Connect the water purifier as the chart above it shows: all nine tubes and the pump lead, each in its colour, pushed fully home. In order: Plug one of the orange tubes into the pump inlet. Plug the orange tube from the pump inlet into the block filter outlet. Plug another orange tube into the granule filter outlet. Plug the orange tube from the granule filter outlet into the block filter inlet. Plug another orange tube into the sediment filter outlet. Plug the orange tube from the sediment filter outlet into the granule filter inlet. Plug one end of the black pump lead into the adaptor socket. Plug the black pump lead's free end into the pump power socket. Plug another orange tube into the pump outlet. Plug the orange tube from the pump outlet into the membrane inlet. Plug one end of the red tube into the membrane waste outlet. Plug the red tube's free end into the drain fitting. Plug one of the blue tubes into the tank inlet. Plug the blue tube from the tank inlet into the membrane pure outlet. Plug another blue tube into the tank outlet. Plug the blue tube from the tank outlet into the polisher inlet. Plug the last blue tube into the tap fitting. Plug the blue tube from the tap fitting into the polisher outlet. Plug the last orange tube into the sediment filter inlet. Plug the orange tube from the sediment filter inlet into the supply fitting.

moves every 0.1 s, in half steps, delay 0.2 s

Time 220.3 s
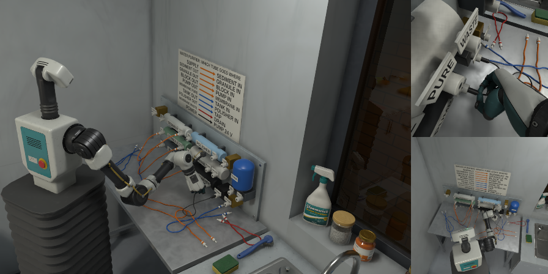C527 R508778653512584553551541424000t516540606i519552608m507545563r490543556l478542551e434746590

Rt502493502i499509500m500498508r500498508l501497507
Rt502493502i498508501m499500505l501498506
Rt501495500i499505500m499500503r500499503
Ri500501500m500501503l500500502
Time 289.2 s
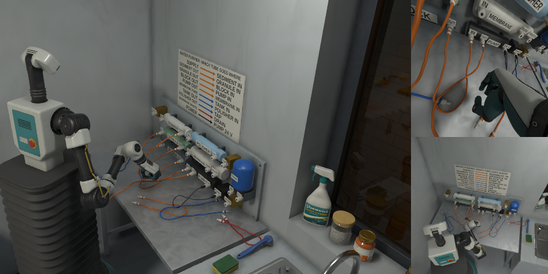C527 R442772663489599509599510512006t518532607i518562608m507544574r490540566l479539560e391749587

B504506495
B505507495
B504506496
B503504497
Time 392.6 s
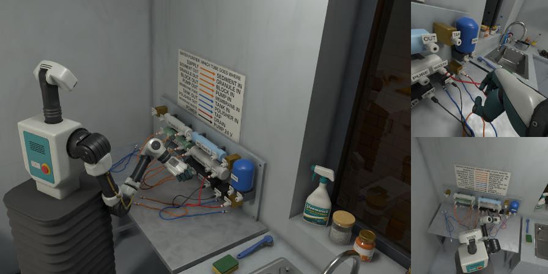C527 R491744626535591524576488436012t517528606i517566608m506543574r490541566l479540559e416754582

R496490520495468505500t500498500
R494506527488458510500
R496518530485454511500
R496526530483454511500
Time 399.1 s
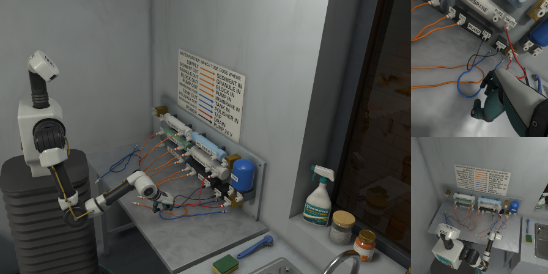C527 R463780607492599512585500552017t517524606i517570608m506543574r490541566l479540559e374755566

R491548512500506500500
R494546507500504500500
R497534503
R498522502
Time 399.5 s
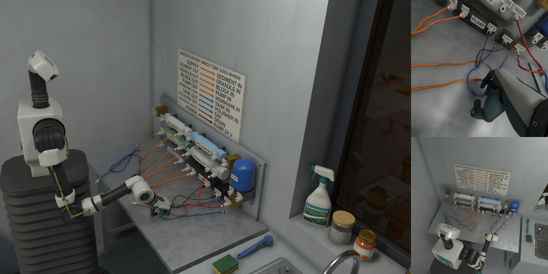C527 R461789609493599512587500549017t517524606i517570608m506543574r490541566l479540559e368756571

R500510502
hold
hold
Rt500505500i500495500
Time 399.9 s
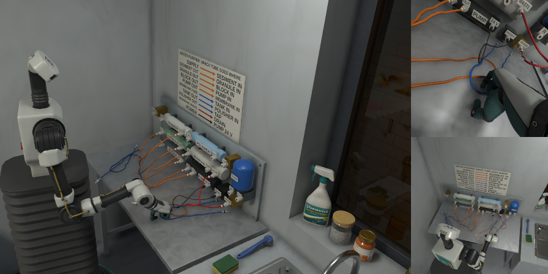C527 R461793609493599512587500549017t517524606i517569608m506543574r490541566l479540559e368756571

hold
Ri500495500
Ri500495500
Rt500501500i500495500
Rt500502500i500495500
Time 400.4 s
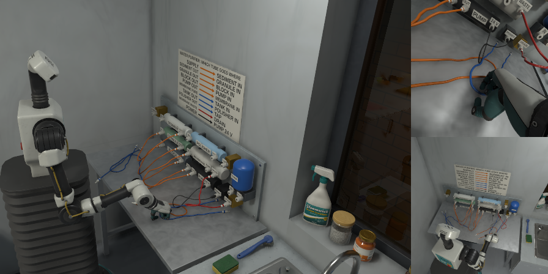C527 R461793609493599512587500549010t517529606i518564608m506543574r490541566l479540559e368756571

Rt500503500i500495500
Rt500504500i500495500
Rt500504500i500495500
Rt500504500i500495500
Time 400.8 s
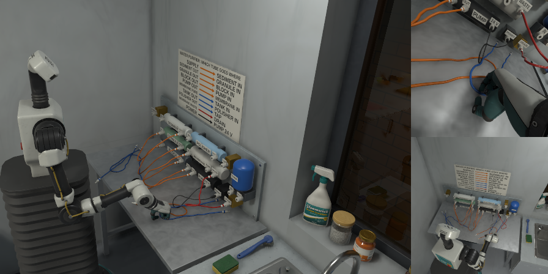C527 R461793609493599512587500549004t517532606i518558608m506543574r490541566l479540559e368756571

Rt500503500i500495500
Rt500503500i500495500
Rt500503500i501495499
Rt500504499i501495498
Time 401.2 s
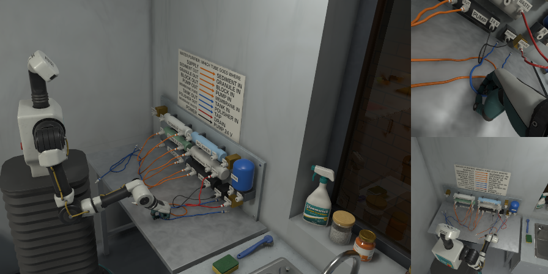C527 R461792609493599512587500549000t517535607i519554608m506543574r490541566l479540559e368756571

Rt501503498i501496498
Rt501507496i501492495m500500497r500500498l500500498
Rt501511494i502489493r500500497
Rt502512494i503489493m500500497r500500497l501500497
R498498502m500500497r500500497
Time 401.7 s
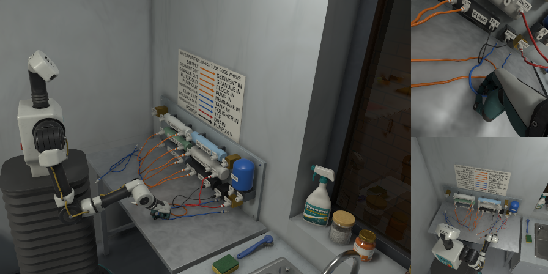C527 R461792609493599512587500549000t517536606i519552608m506543572r490541564l479540558e368756571

R498494502m500500497r500500497l501501498
R500490502m500500497r500500497l500500498
R500490502m500500497l500500498
Rt501509496i502492495m500500497r500501497l500500498
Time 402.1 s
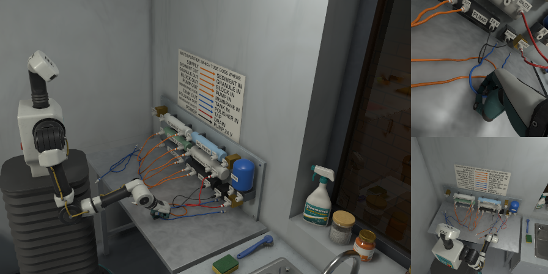C527 R461792609493599512587500549000t517536607i519552608m506544568r490540561l479540555e368756571

Rt501506497i501494497m500500497l500501498
Rm500500497r500501498l500501498
R500494500m500501498r500501498l500501498
R494480499m500501498
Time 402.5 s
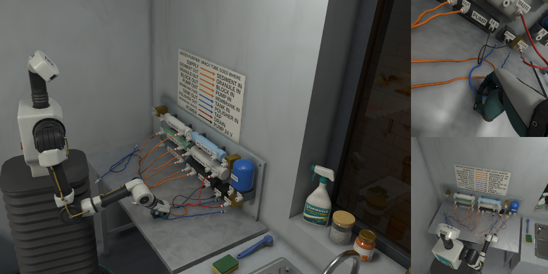C527 R461791609493599512587500549000t517536607i519552608m506544564r490541558l478541552e368756571

R487464493500498500500m500501499r500501499
R465466480500492500500r500501499
R445476463498488500500
R440492448500486500500t501507497
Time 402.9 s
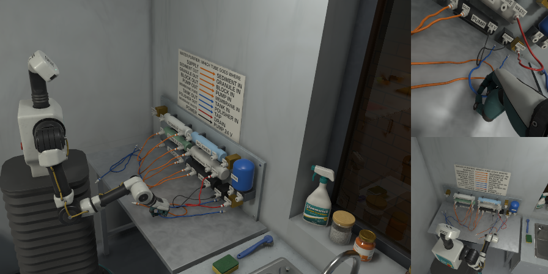C527 R456786606493599512585500552000t517536607i519552608m507545563r490543556l478541551e366756567

R448502438500486500500t501508496i502492495
R471504428500486500500t501509495
R496502423502486500500t501506497i502494496
R516502419502486500500t501507497
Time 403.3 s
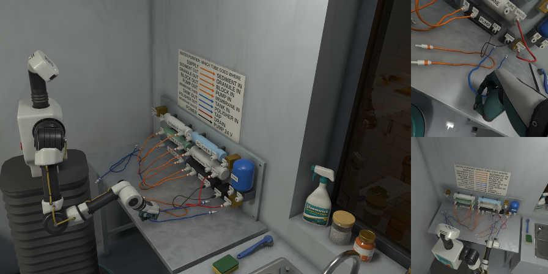C527 R447786591492599511580500561000t517536607i519552608m507545563r490543556l478541551e360751544

R525500424500486500500t500506497i500494496
R533498425500486500500
R536498428500486500500
R540498429500486500500t501507497
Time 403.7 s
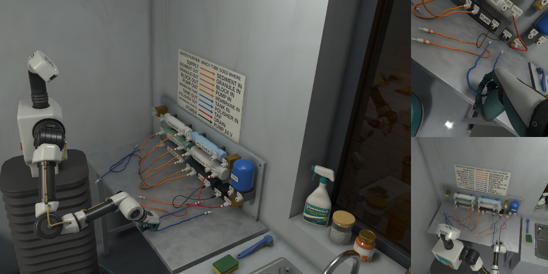C527 R452787576491599510573500568000t517536607i519552608m507545563r490543556l478541551e368733518

R542496429500486500500t501508496i502493495
R546496428500486500500t501509495i502491494
R546498432500486500500t501510495
R547498433500486500500t501511494i500490493
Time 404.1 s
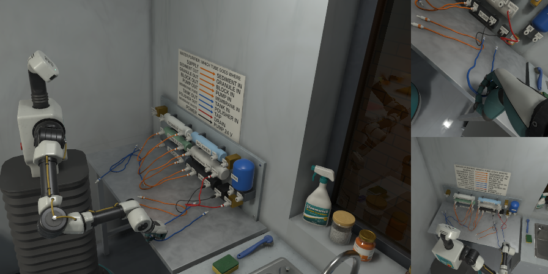C527 R461787560490599509566500575000t518536607i521552608m507545563r490543556l478541551e378721511

R547498435498486500500t501512493i501489492
R547502433498486500500
R547506435500486500500i502489493
R541510445500488500500
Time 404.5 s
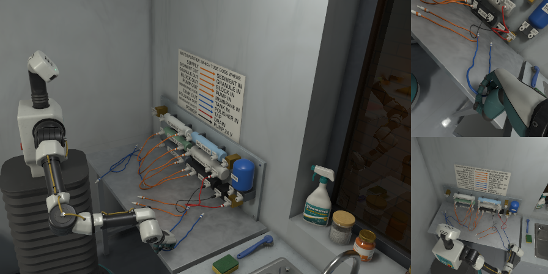C527 R472787545489599508558500582000t518536606i520552608m507545563r490543556l478541551e388721515

R532512458498490500500
R518514473
R509512488498498500500
R501506496t501510495i502490494
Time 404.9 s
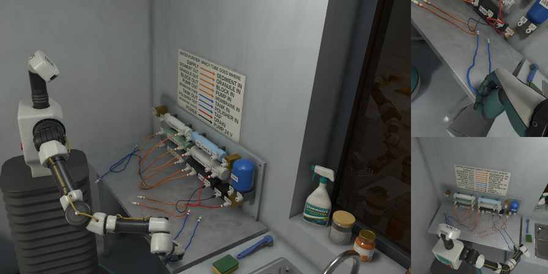C527 R479791535488599507552500585000t517536606i519552608m507545563r490543556l478541551e399723524

R498500500t501507497i502493496
Rt501506497i501494497
hold
hold
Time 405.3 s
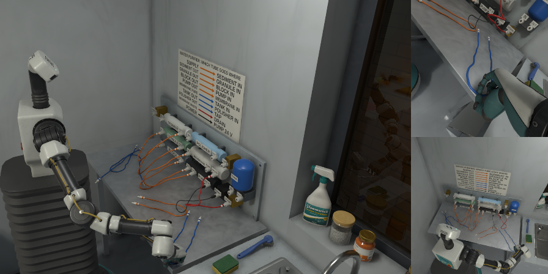C527 R480792534488599507551500586000t518536607i522552608m507545563r490543556l478541551e400724526

hold
Ri501494496
Rt500500499i500502498m500500502r500499502l500499501
Rt499490501i498515500m500499504r500498506l501498506
Rt498484500i497523499m500499509l501498505
Rt498484501i498520500m500499505
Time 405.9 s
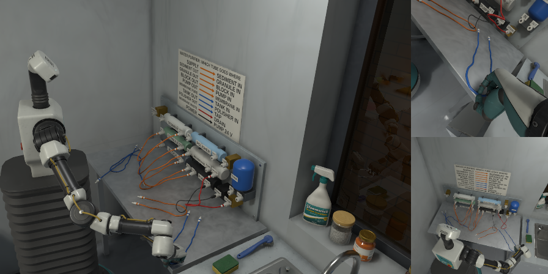C527 R480792535488599507552500586002t517533607i519557608m507544565r490541558l478540553e400724526

Rt499490500m500500506r500500502l500500502
Rm500500504r500500502l500500502
Rt501498499r500500502
R498492502500498500500t500500499r500500502l500500502
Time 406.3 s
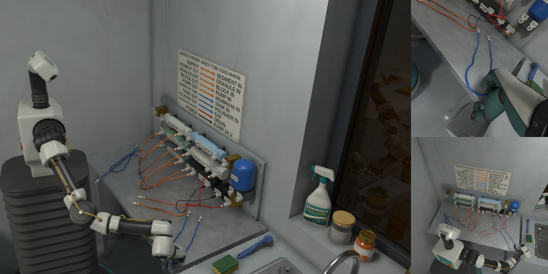C527 R480792535488599507552500586028t516517607i516576608m507544573r490541563l479539557e400724526

R498474502496492499500r500500502
R497452503492486498500
R497426503486478497500r500500501
R497406503482474498500
